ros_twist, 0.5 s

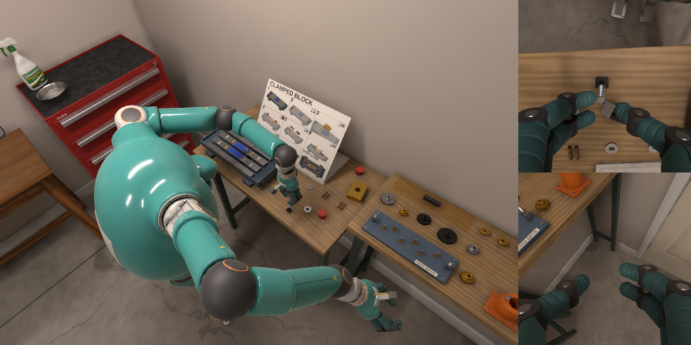R 334 -668 174, 48 -47 -74, -70 -71 0, 30, tips 0 -24 145, 12 23 147, -12 23 147. L 380 -168 87, 0 0 -100, -8 100 0, 19, tips 0 19 144, 12 -17 146, -12 -17 146. Base. Camera 5 -710 1066, 28 56 -78, 82 -56 -11

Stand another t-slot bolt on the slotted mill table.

right_twist: {linear: {x: 0.000, y: 0.000, z: 0.000}, angular: {x: 0.00, y: 0.00, z: 0.00}}
right_gripper: {position: 0.031}
right_thumb: {thumb_x: 0.000, thumb_y: 0.000, thumb_z: 0.000}
right_index: {index_x: 0.000, index_y: 0.000, index_z: 0.000}
right_middle: {middle_x: 0.000, middle_y: 0.000, middle_z: 0.000}
left_twist: {linear: {x: -0.007, y: 0.000, z: -0.086}, angular: {x: 0.01, y: 0.00, z: -0.01}}
left_gripper: {position: 0.026}
left_thumb: {thumb_x: 0.000, thumb_y: 0.000, thumb_z: 0.000}
left_index: {index_x: 0.000, index_y: 0.000, index_z: 0.000}
left_middle: {middle_x: 0.000, middle_y: 0.000, middle_z: 0.000}
cmd_vel: {linear: {x: 0.000, y: 0.000}, angular: {z: 0.000}}
